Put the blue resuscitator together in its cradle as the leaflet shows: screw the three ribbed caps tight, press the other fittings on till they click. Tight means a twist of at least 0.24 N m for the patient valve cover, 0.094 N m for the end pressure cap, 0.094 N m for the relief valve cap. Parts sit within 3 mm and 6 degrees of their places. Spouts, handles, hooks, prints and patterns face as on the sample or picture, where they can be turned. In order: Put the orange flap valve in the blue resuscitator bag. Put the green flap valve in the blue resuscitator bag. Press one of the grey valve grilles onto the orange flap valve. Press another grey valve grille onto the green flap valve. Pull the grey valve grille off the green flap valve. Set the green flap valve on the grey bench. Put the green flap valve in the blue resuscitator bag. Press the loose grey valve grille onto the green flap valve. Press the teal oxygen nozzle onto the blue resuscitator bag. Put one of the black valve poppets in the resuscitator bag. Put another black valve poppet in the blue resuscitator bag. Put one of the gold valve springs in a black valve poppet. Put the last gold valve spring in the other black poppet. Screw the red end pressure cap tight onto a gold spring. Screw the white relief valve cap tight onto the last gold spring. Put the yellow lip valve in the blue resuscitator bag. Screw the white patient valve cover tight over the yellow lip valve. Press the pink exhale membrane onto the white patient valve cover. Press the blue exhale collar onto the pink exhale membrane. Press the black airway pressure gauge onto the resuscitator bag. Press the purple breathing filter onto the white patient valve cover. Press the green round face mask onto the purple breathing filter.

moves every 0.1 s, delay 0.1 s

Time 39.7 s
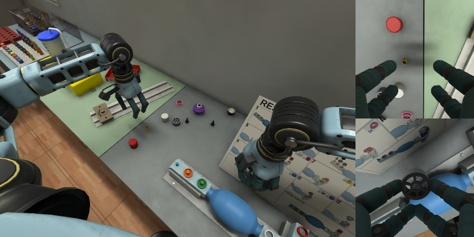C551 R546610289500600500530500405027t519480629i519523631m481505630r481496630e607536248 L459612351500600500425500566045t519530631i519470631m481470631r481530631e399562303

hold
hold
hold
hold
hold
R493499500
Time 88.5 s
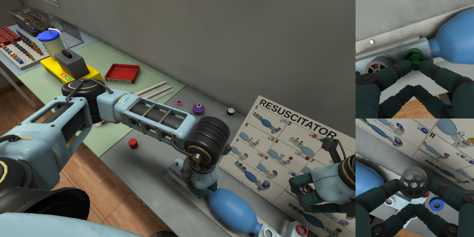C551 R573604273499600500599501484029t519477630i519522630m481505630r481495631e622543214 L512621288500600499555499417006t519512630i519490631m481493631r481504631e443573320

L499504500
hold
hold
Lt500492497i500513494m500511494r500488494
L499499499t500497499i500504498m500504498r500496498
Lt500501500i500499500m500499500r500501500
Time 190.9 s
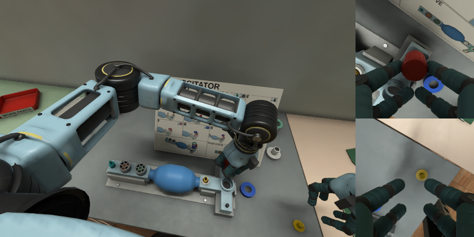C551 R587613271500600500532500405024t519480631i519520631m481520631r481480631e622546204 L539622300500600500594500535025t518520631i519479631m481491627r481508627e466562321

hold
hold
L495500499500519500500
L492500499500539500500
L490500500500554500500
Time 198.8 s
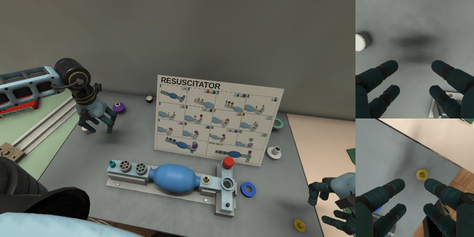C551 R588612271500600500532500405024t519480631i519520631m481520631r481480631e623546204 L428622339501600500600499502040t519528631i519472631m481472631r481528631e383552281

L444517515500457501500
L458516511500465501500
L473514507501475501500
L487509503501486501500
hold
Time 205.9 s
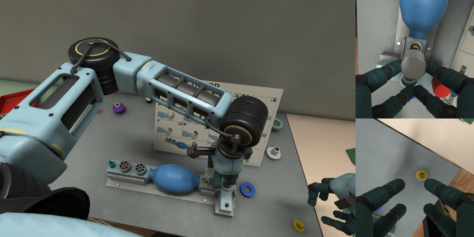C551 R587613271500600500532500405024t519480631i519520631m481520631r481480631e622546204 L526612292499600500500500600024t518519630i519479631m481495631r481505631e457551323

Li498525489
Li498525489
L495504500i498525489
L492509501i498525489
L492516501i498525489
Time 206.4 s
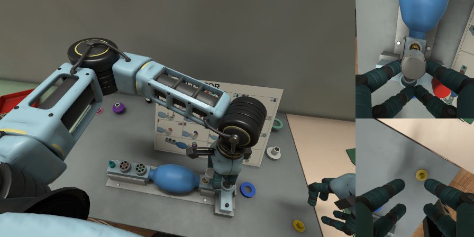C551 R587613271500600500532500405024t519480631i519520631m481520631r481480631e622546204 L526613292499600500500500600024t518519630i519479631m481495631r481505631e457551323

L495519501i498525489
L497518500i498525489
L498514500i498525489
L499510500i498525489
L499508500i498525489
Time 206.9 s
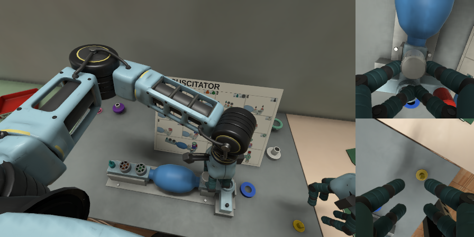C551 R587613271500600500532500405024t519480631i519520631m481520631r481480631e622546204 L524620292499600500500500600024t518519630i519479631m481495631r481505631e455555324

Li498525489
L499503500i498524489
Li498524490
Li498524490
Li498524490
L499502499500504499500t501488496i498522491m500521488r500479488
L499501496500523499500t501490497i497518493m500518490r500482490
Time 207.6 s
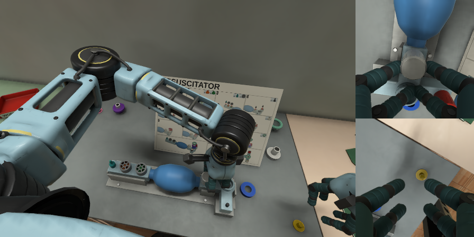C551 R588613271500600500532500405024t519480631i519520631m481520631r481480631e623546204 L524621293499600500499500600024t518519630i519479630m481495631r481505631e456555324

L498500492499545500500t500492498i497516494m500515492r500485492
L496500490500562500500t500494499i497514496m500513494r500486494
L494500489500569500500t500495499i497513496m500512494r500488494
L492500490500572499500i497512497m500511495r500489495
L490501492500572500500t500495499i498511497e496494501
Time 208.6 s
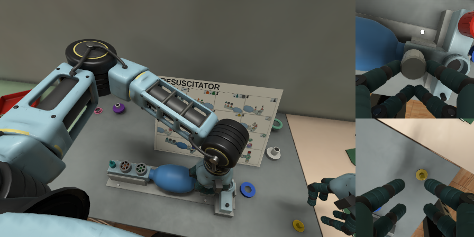C551 R588613271500600500532500405024t519480631i519520631m481520631r481480631e623546204 L519621287500600501600500492026t519519631i519478630m481494631r481505631e454552324

L489501505500571500500i498509497
L490501508500571500500i498509497m500509496
L492501509500571501500i498509497
L494501511500571501500i498509498
L497500511500571500500i498509498e493492500
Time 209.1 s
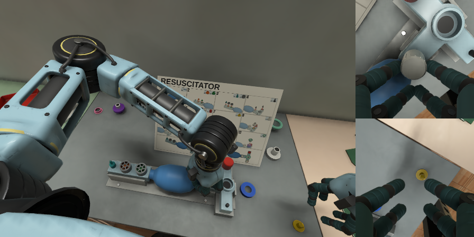C551 R588613271500600500532500405024t519480631i519520631m481520631r481480631e623546204 L515621290501600500544500410026t519520631i519478630m481494631r481506631e449550324

L499500511500571500500i498509498
L501501511500571500500i498509498
L504501510500571500500i498509498
L506501510500571500500i498509498
L508500508500571500500i498509498
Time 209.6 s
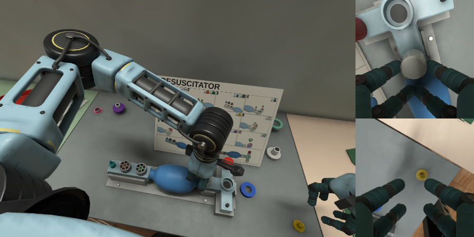C551 R588613271500600500532500405024t519480631i519520631m481520631r481480631e623546204 L515621294501600500445500417026t519520631i519478630m481494631r481506631e447548324

L509500506501572500500i498509498
L510501503501572500500i498509498
L510501501501568500500i498509498e513497499
L507501499500548500500i498509498
Li499509498
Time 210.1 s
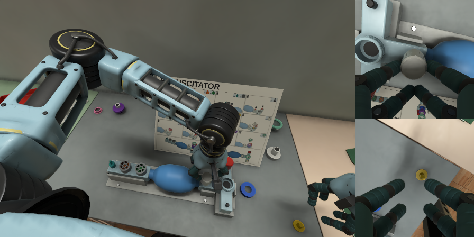C551 R587613271500600500532500405024t519480631i519520631m481520631r481480631e623546204 L519621297500600500400500506026t519520631i519478631m481494631r481506631e450547324

L500500499500508500500i499509498
Li499509498
Li499509498
Lt500497499i499507498m500507497r500493497
Lt500499500i500502499m500502499r500498499
Lt500501500i500499500m500499500r500501500
Lt500503500i500497500m500497500r500503500
L498500500500496500500t500505500i500495500m500495500r500505500
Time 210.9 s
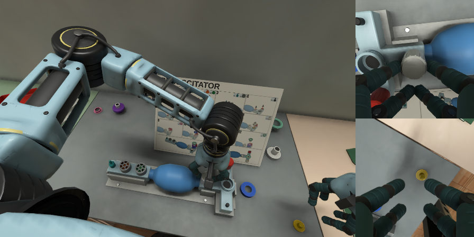C551 R587612271500600500532500405024t519480631i519520631m481520631r481480631e623546204 L520621297500600499404500527027t519521631i519477631m481493632r481507632e451546324

L495500500500477500500t500511500i500488500m500480499r500520499
L492499500500455500500t500506500i500491500
L489499498500438500500t500501500i500498500
L489499496501431500500i500504500
L489500494501429500500
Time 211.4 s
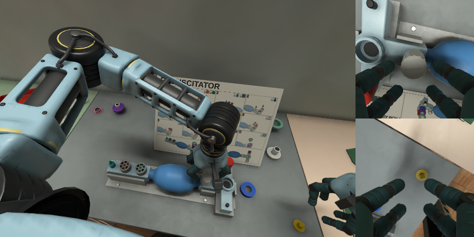C551 R587612271500600500532500405024t519480631i519520631m481520631r481480631e623546204 L518621297500600499401500487045t519529631i519468631m481475631r481525631e449547324

L491500493500429500500m500499500r500501500e495499500
L492500491500429500500
L494499490500429500500
L496499488500429500500
L498499488500429499500
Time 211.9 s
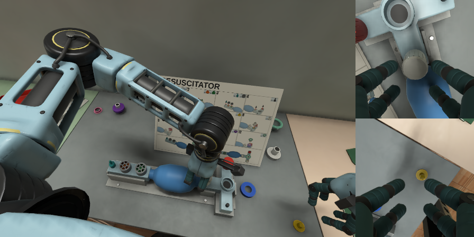C551 R587612271500600500532500405024t519480631i519520631m481520631r481480631e623546204 L515621294500600500462500408040t519527631i519472631m481473631r481527631e447547324

L501500488500429500500
L503500489500429500500
L505500490500429500500
L507500491500429500500e510503500
L508500493500429500500
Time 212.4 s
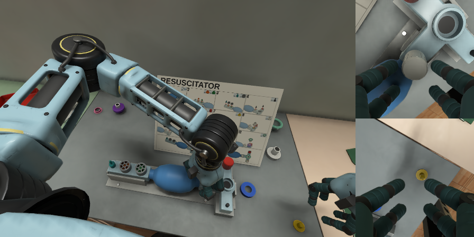C551 R587612271500600500532500405024t519480631i519520631m481520631r481480631e623546204 L516621289500600500560500420040t519527631i519472631m481473631r481527631e450550324

L509500494500429500500
L510499497501429500500
L510499499501429500500
L510499502500429500500
L510500504500429499500
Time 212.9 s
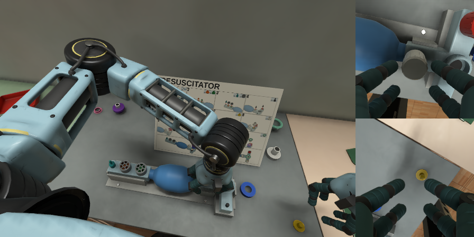C551 R587612271500600500532500405024t519480631i519520631m481520631r481480631e623546204 L520621287499600500599501512040t519527631i519472631m481473631r481527631e455552324

L508500507500430499500e504503499
L507500508501430500500
L504499509500429500500
L502500510500429500500
L500499511500429499500
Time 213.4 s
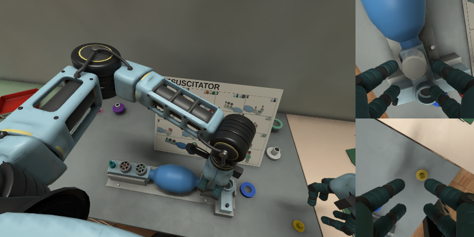C551 R587613271500600500532500405024t519480631i519520631m481520631r481480631e623546204 L524621290499600500540500592040t519527631i519472631m481473631r481527631e456554323

L497500511500429500500
L495500510500429500500
L493500509500433500500t499494500i500505500m500505500r500495500e490502501
L494500506500452500500t499488500i500511500m500511500r500489500
L496500503500474500500i500511500m500511500r500489500
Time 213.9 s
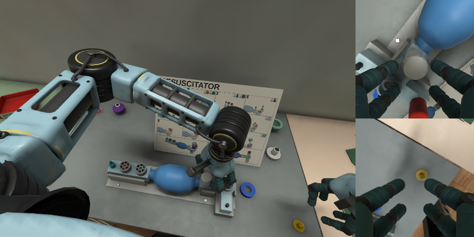C551 R587613271500600500532500405024t519480631i519520631m481520631r481480631e623546204 L523621295500600499441500581037t519526631i519473631m481473631r481527631e453557324

Lt500498500i500504500m500505500r500495500
Lt500498499i500501500
Lt500494498i500506498m500503499r500497499
L500501499500504500500t500492498i500510497m500507498r500493498
L502501496500523500500
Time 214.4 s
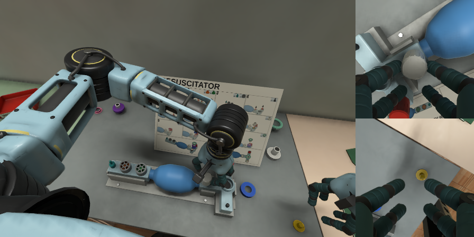C551 R587613271500600500532500405024t519480631i519520631m481520631r481480631e623546204 L522621296500600499424500565026t518520631i519478631m481483631r481517631e452556324

L504500493500545500500
L504500490500562499500
L503500489500569499500
L501500488500570499500
L498500488501570500500
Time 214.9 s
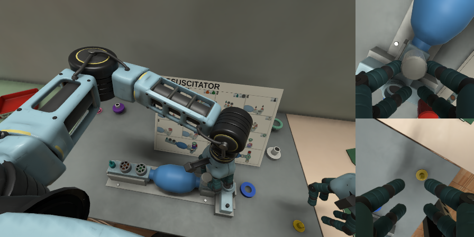C551 R587613271500600500532500405024t519480631i519520631m481520631r481480631e622546204 L524621293500600499476501597025t518520631i519478631m481489629r481511629e454556324

L496501488501570500500e505492500
L493501489500570500500
L491500491500570500500
L489500493499570500500
L488500495500570500500
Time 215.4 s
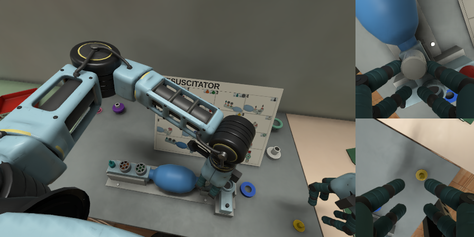C551 R587612271500600500532500405024t519480631i519520631m481520631r481480631e622546204 L523621289499600500571500570025t518520631i519478631m481489629r481511629e456553324

L488500497500570500500
L488500499500571500500
L487501502500571500500e490494501
L488501504500570500500e489491501
L489500506500570500500
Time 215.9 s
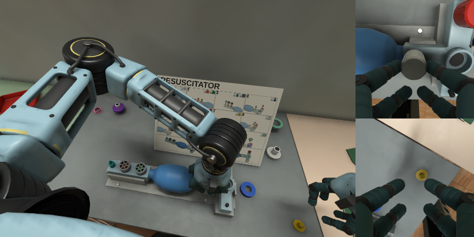C551 R587612271500600500532500405024t519480631i519520631m481520631r481480631e622546204 L518621288500600500597500475025t518520631i519478631m481489629r481511629e453551324

L491500508500570500500
L492500510500570500500
L495500511500570500500
L497500512500570500500
L500500512500570500500
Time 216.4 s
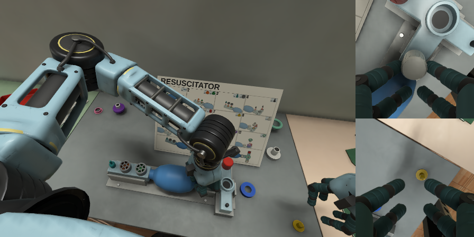C551 R588613271500600500532500405024t519480631i519520631m481520631r481480631e623546204 L515622291501600500528500404025t518520632i519478631m481489629r481511629e448549324

L502500512500570500500
L505501511500570500500
L507501510500570500500
L509500508500570500500e507494500
L510500506501570500500
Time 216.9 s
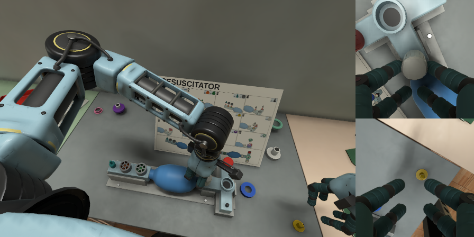C551 R588613271500600500532500405024t519480631i519520631m481520631r481480631e623546204 L516622295500600499432500427025t518520632i519479631m481489629r481511629e447548324

L511500503501570500500
L511500500501567500500
L508500499500548500500
hold
hold
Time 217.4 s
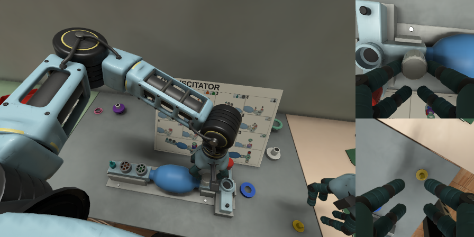C551 R587613271500600500532500405024t519480631i519520631m481520631r481480631e623546204 L520622297500600500401500515025t518520632i519479631m481489629r481511629e452547324

hold
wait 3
Lt500496499i500504499
L499499500500496499500t501500500i500499500
L495499500500477499500t500502500i500498500m500498500r500502500
L492499500500455500500t500504500i500496500m500495500r500505500
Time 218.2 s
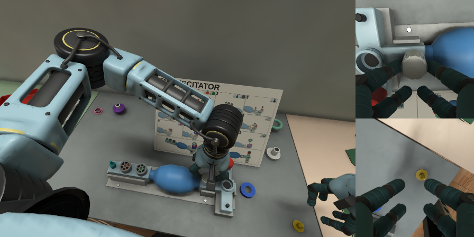C551 R587613271500600500532500405024t519480631i519520631m481520631r481480631e623546204 L520622297500600500402500520027t519521632i519477631m481489629r481511629e452547324

L489500498500438500500t500508500i500492500m500488501r500513501
L488500497500431500500t500506500i500494500m500487502r500513502e491500500
L489500494500430500500i500499500r500510502
L490499493500430500500t500500499i500501500m500494501r500506501
L492499490500430500500m500496500
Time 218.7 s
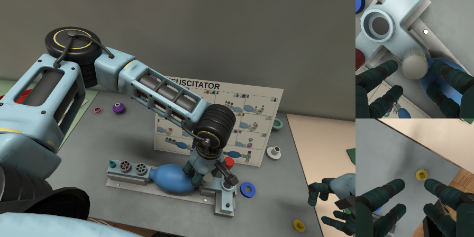C551 R587612271500600500532500405024t519480631i519520631m481520631r481480631e623546204 L516621296500600500424500435040t518528632i519472631m481476631r481524631e448547324

L494500489500429500500r500502500
L496500488500429500500
L498500488500430500500m500499500r500501500e505502500
L501499488500430500500
L503500489500430500500
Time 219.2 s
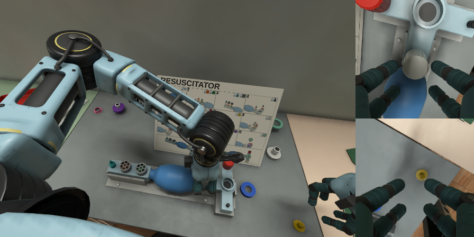C551 R587612271500600500532500405024t519480631i519520631m481520631r481480631e623546204 L515621291500600500517500401039t518527631i519472631m481473631r481527631e448548324

L505500490500430500500
L507500492500430500500
L509499493500430500500
L510499495500430500500e513504499
L510500498501430500500
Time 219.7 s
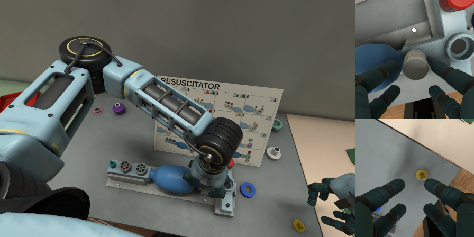C551 R587613271500600500532500405024t519480631i519520631m481520631r481480631e623546204 L518621288500600500593500464039t518527631i519472631m481473631r481527631e452551324

L510500500501430500500
L509500502501430499500
L509499504500430499500
L508499506500430499500
L506500508500429500500
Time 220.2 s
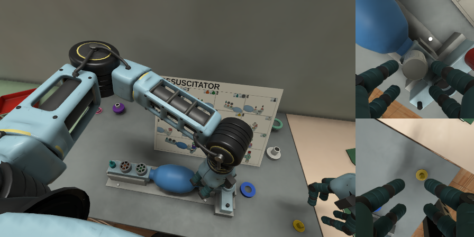C551 R587613271500600500532500405024t519480631i519520631m481520631r481480631e622546204 L522621288500600500579500561039t518527631i519472631m481473631r481527631e456553324

L504500509500429500500e500502500
L502500510500430500500
L500499511500430500500
L498499511500430500500
L495500510500430500500
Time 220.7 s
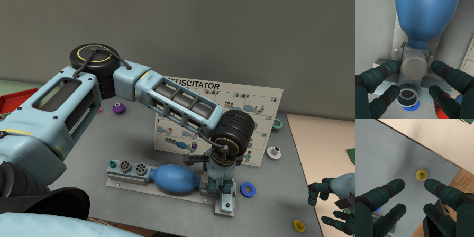C551 R587612271500600500532500405024t519480631i519520631m481520631r481480631e622546204 L524621293499600500487500599039t518527631i519472631m481473631r481527631e455554324

L493500509501434500500t500495500i500506500m500505500r500494500
L494500506501453500500t500489500i500512500m500511500r500488500
L496500502500474500500t500489500m500511500
Lt500499500i500504499m500503500r500497499
Lt500499498i500508497m500503498r500497498
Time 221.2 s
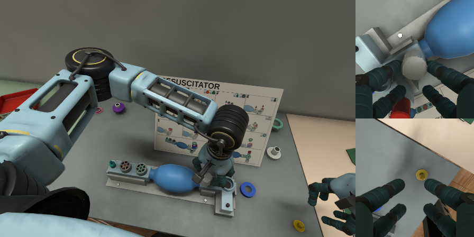C551 R587612271500600500532500405024t519480631i519520631m481520631r481480631e623546204 L522621296500600500425500566027t518520632i519478632m481482631r481517631e452556324

L499501500t500498498
L499501499500504500500t500492498i500511497m500507498r500493498
L501500497500523499500
L503500494500545499500
L504500491500562500500i500511497e511495499
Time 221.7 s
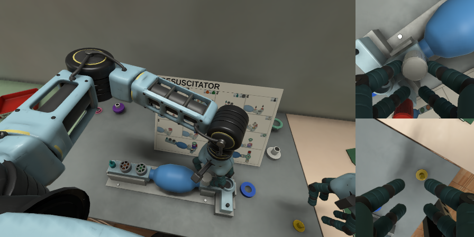C551 R587612271500600500532500405024t519480631i519520631m481520631r481480631e623546204 L523621295500600499433500575026t518520631i519479631m481487629r481512629e452557324

L503500489501569500500e511494499
L501500488500570500500e510492499
L498501488500571500500
L496500489500570500500
L494500489500570499500
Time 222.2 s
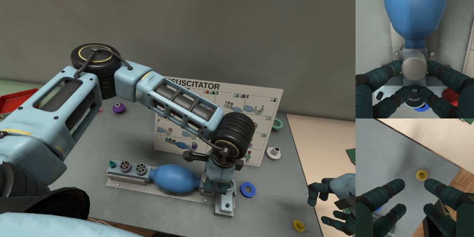C551 R587613271500600500532500405024t519480631i519520631m481520631r481480631e622546204 L524622291499600500527500596026t518520631i519479631m481489628r481511628e456554323

L492500491500570500500
L490500492500570500500
L488500495500570500500
L487500497500570500500
L487500499500570500500
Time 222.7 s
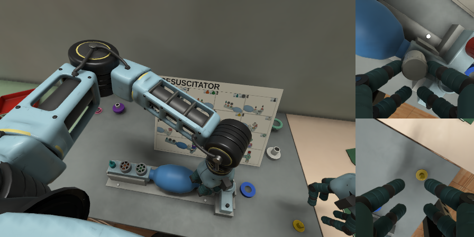C551 R587613271500600500532500405024t519480631i519520631m481520631r481480631e622546204 L520622288500600501596500526026t518520631i519479631m481489628r481511628e455553324

L487501501500571500500e489493501
L488501503499571500500e491492500
L489500506500570500500
L491500508500570500500
L492500509500570500500
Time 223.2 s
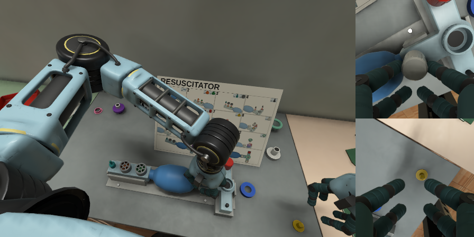C551 R587613271500600500532500405024t519480631i519520631m481520631r481480631e623546204 L516622289500600500572500430026t518521631i519479631m481489628r481511628e451550324

L495500510500570501500
L497500511500570501500
L499500511500570500500
L501500511500571500500
L504501510500571500500
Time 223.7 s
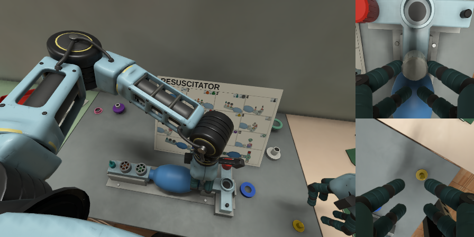C551 R587613271500600500532500405024t519480631i519520631m481520631r481480631e623546204 L515622293500600500477500403026t518521631i519479631m481489628r481511628e448548324

L506501509500570500500e503495500
Re500499501 L508500507500570500500e508495499
L509500506500570500500e510496499
L510500503500571500500e509498500
L510500501500567499500e511499499
